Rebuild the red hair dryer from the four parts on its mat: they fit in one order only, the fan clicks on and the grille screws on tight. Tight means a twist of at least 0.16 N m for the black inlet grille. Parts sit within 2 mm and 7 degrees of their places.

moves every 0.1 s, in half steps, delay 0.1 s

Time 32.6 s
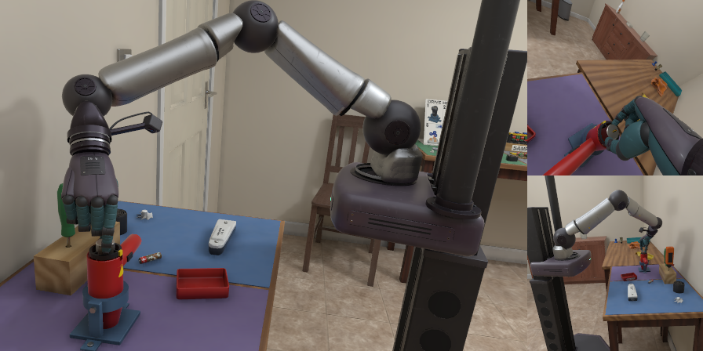C516 R444578399501600501538500408012t515528624i515565625m507545563r490542556l478542550e495490470

R504512502
R504496502
hold
hold
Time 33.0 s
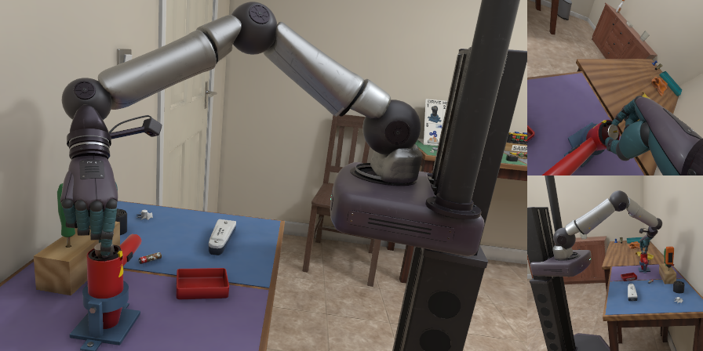C516 R444579399501600501538500408012t514528624i515565625m507545563r490542556l478542550e494491470

hold
Rt503514496i502488497r500501500
hold
hold
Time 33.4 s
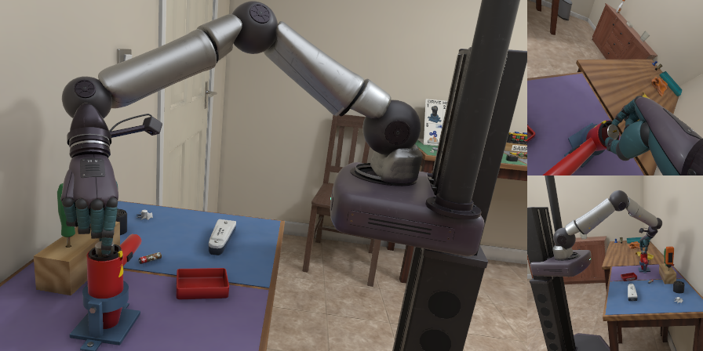C516 R444578399501600501538500408012t514528624i515565625m507545563r490543556l478542550e494490470

R504496502i502487496
R504492502i502486496
R504490502498500504500
R505490504497500510500
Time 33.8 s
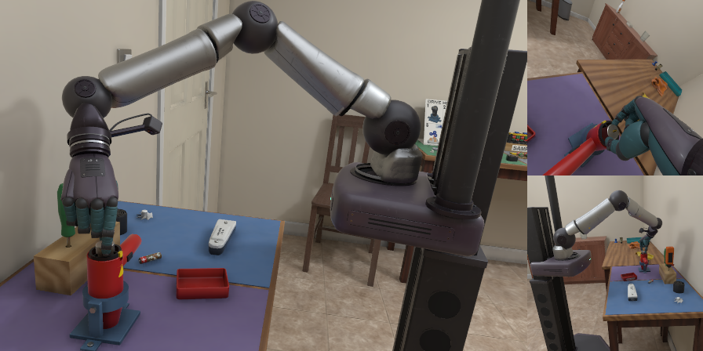C516 R444578399501600501538500408012t515528624i515566625m507545563r490543556l478542551e495490470

R505490504495502514500
R507492502496502515500
R504492502
hold
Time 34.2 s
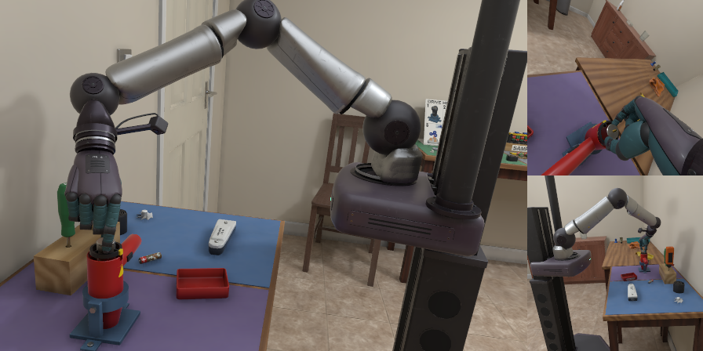C516 R445577399496600499538501407012t516528624i515566625m507545563r490543556l478542551e496487472

hold
R503498500498500501500
hold
hold
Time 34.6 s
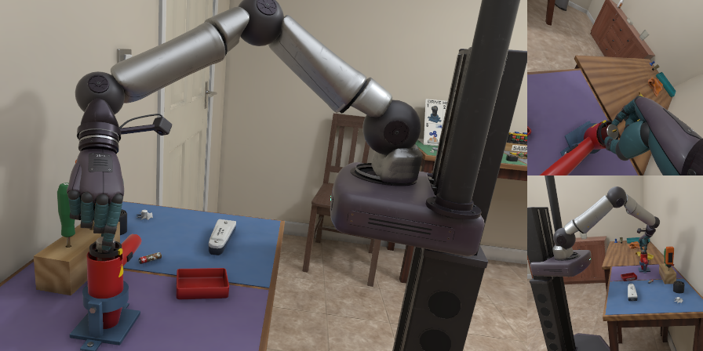C516 R445577399493600498537501407012t516528624i515566625m507545563r490543556l478542551e497486473

hold
R501498502502498499500t500514496
R498500501502492496500
R498502501502490493500
R500506500
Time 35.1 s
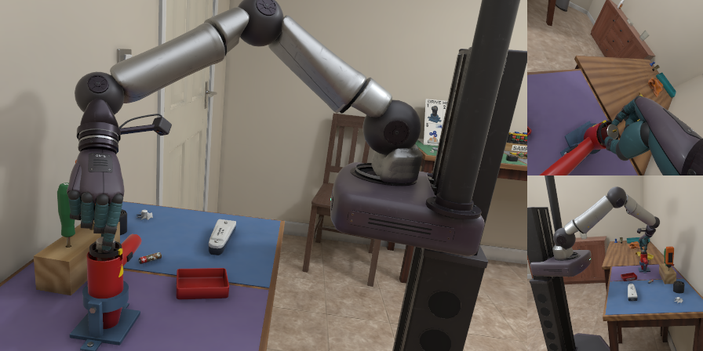C516 R445577399494600498538501408012t516528624i515566625m507545563r490543556l478542551e497487473

R501508502
R503508500
R501508502
R503508500
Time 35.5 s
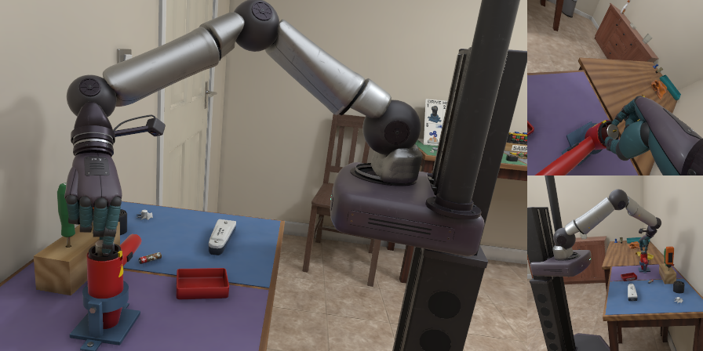C516 R444578399496600499542500409012t515528624i515566625m507545563r490543556l478542551e495489471

R501508502
hold
hold
hold
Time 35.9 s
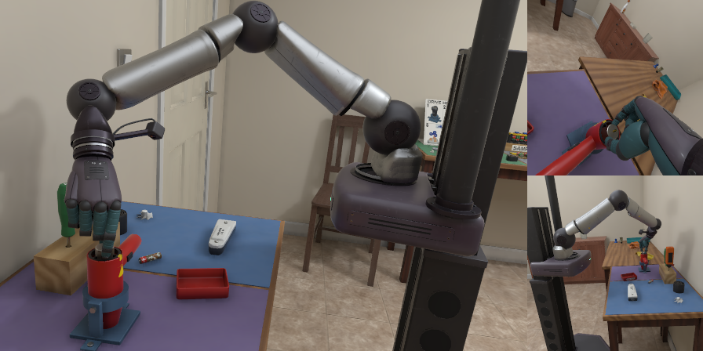C516 R444580399496600499542500409012t515529624i515566625m507545563r490543556l478542551e495490471

hold
hold
Rt500508498i501492498
Rt500501500i500499500
Rt500498500i500502500
Rt500497500i500503500
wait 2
R504496502
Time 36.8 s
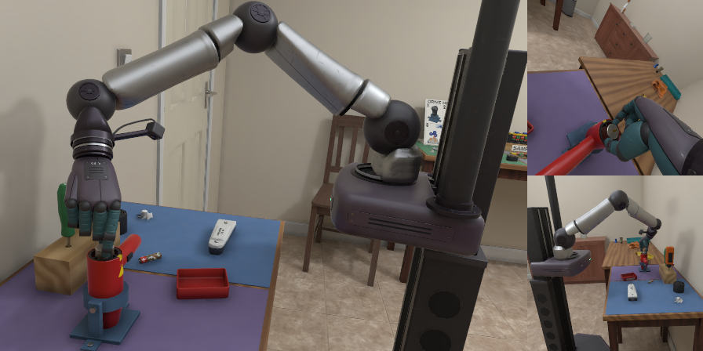C516 R444580399496600499542500409015t515526624i515568625m507545563r490543556l478542551e495490471

R504490502t500498500i500503500
R503478500
R503464500i500501500m500499503r500499502l500499501
R503460500i500499500m500500506r500500504l501498505
Rm500499507r500499504l500499504
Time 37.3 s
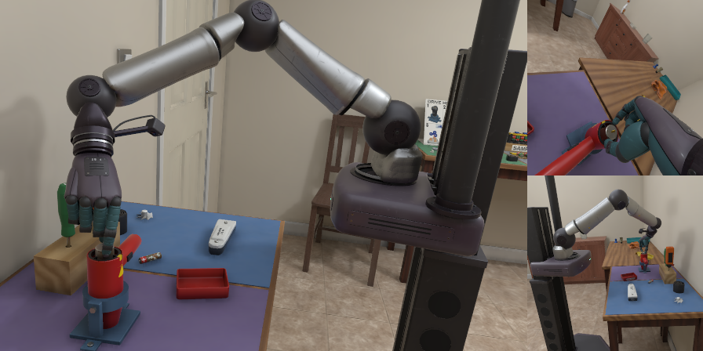C516 R444577399496600499542500409018t515525624i515570625m507544564r490543556l478542551e495489471

Rm500500506r500497504l501498504
Rm500500502r500498504l500499504
Rm499500502r500499505l501499504
Rm499500502
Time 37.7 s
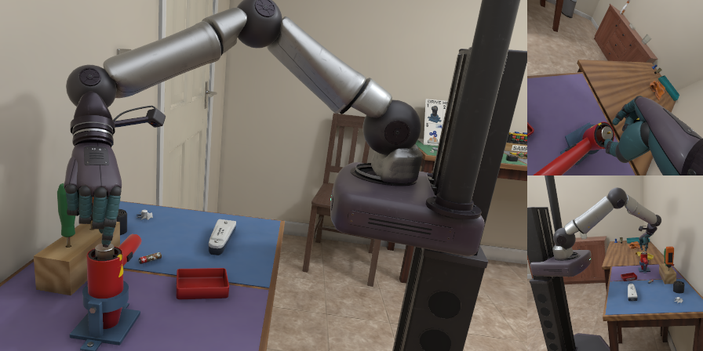C516 R444574399496600499541500409017t515524624i515569625m507544571r490540562l479539556e496487472

R501494502t500494500i500506500
R502478506t500488500i500512500m500500502r500500501l500500501
R501460514498502501500
R499452543494506512500
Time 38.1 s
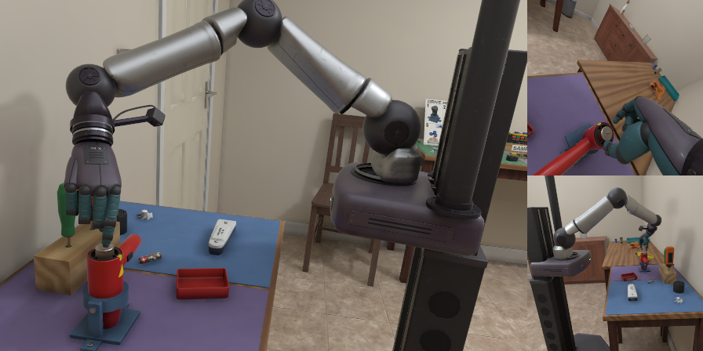C516 R444573399496600499542500409025t515519624i515575625m506543573r490540566l479539559e496487472

R499456576488510524500
R498472611481514542500
R498486634479518556500
R496502648480522560500
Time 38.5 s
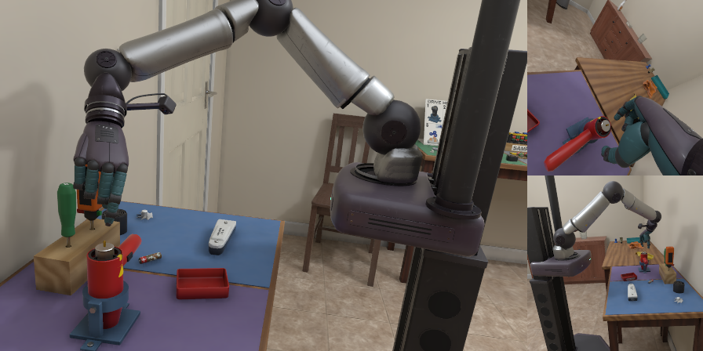C516 R443567408486599494538500407035t515513624i515581625m506543574r490540566l479539560e503480481

R493510655486526555500
R490516657491528539500
R487518657497530522500
R486520655500530510500
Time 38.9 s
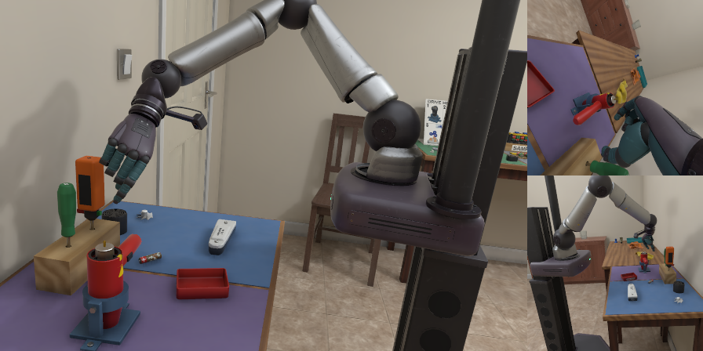C516 R440567432456589489525500403035t515512624i515581625m506543574r490540566l479539560e517475503

R486524655501532502500e545506554
R484526656500532500500e539510549
R483528655500534500500e533514545
R483532655501532502500
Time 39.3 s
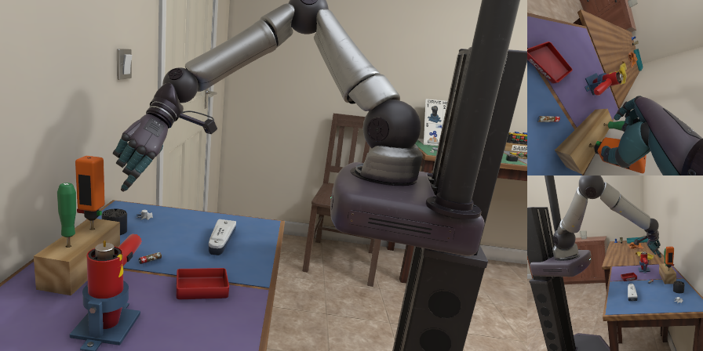C516 R437571456452587496508500400035t515512624i515581625m506543574r490540566l479539560e525477514

R484534652501532502500
R484540652501532494500
R484546649498530487500
R482552643494528469500
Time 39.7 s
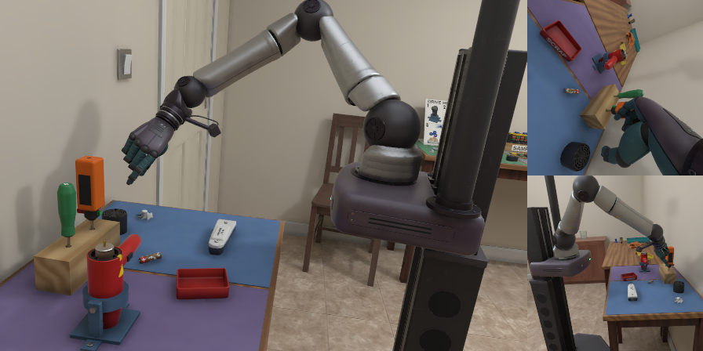C516 R433576481452587505490500400035t515512624i515581625m506543574r490540566l479539560e529481522

R479558636490526450500
R477566620486522438500
R478574604482518436500
R486578578485516446500
